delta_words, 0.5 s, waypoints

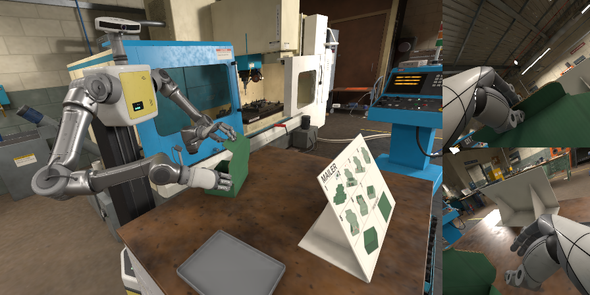R -33 392 690, 44 55 71, 85 0 -52, 35, tips 14 25 134, 24 76 136, 6 76 135, -11 77 131. L 18 317 899, 79 54 -31, -50 84 20, 0, tips 18 -46 133, 25 -60 136, 7 -60 137, -12 -60 132. Base. Camera 1404, -3 36 93, 100 9 0

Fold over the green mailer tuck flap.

R right 1 near 1 tipaway 0 open 1t500500500i500500500m500501500 L right 9 down 31 near 4 tipnear 5 tipright 13t501487495i498510496m500509496r500505499 B500500500
